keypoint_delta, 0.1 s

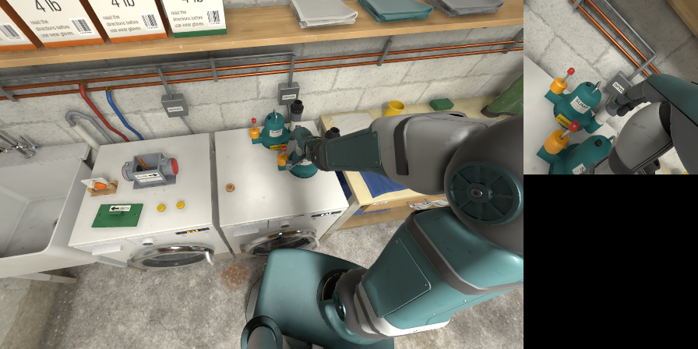R 121 562 457, -4 97 25, -13 -26 96, 90, tips 15 -6 124, 21 99 126, 4 99 125. Base. Head 15 58. Camera 879, 0 85 53, 100 0 0

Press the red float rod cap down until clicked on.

done
